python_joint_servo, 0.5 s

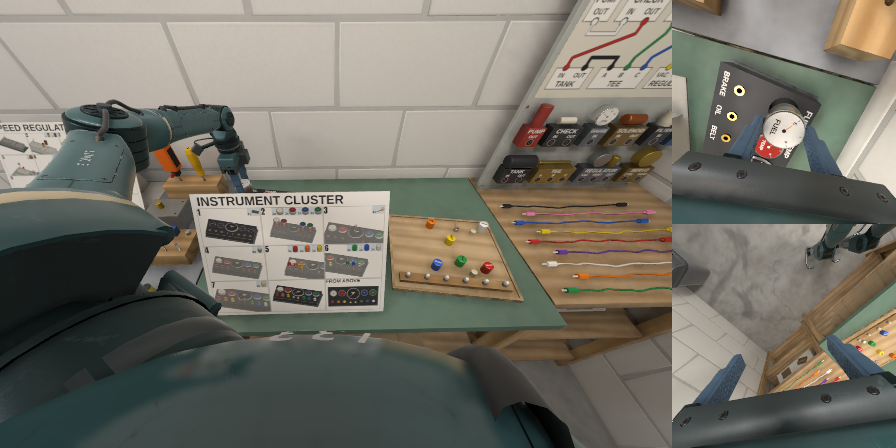R joints 17 120 0 99 122 -102 8, 314 -475 445, 0 0 -100, 0 100 0, 110. L joints 86 64 -110 45 106 -73 -78, 465 620 114, 0 0 -100, 83 55 0, 54. Torso joints 498. Base. Head 31 47. Camera 98 41 575, 58 35 -73, 52 -86 0
right.servo_j([0.299, 2.099, -0.001, 1.723, 2.132, -1.789, 0.135])
right.gripper.move(0.110)
left.servo_j([1.504, 1.112, -1.914, 0.781, 1.848, -1.273, -1.355])
left.gripper.move(0.054)
torso.move(0.498)
base.move(0.000, 0.000, 0.000)
head.move(0.541, 0.821)

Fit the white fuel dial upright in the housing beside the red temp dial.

left.servo_j([1.401, 1.072, -1.889, 0.713, 1.885, -1.212, -1.388])
left.gripper.move(0.044)
head.move(0.540, 0.820)
